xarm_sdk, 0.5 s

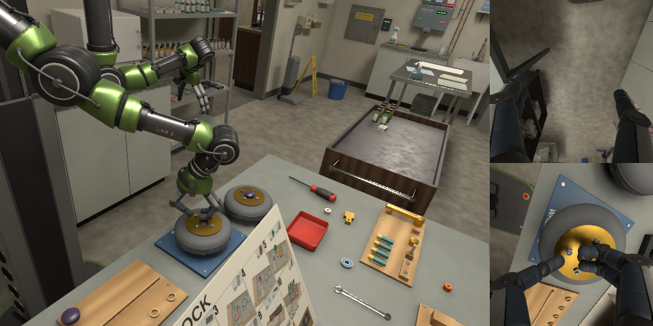R 515 98 81, 6 4 -100, 89 45 7, 17, tips 0 -18 129, 12 17 130, -12 16 131. L 167 551 193, 4 13 -99, -98 17 -1, 126, tips 0 75 145, 12 -74 147, -12 -74 147. Base. Camera 879 -457 648, -35 79 -50, 88 46 12
right.set_servo_cartesian([515.2, 97.6, 81.4, 175.7, -0.7, 116.9])
right.set_gripper_position(117)
right.move_thumb(0.0, -17.7, 129.2)
right.move_index(11.5, 17.2, 130.3)
right.move_middle(-11.5, 16.4, 130.5)
left.set_servo_cartesian([167.0, 550.7, 193.0, -179.3, 7.8, -99.8])
left.set_gripper_position(850)
left.move_thumb(0.0, 75.2, 145.4)
left.move_index(11.5, -74.1, 146.5)
left.move_middle(-11.5, -74.1, 146.5)
base.move(0.0, 0.0, 0.0)

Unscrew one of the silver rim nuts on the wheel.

right.set_servo_cartesian([507.3, 96.2, 81.5, 179.6, -1.1, 42.4])
right.set_gripper_position(116)
right.move_thumb(0.0, -17.6, 129.3)
right.move_index(11.5, 17.3, 130.3)
right.move_middle(-11.5, 16.7, 130.7)
left.set_servo_cartesian([166.9, 550.5, 193.1, -179.3, 7.9, -99.8])
base.move(0.2, -0.1, 0.0)
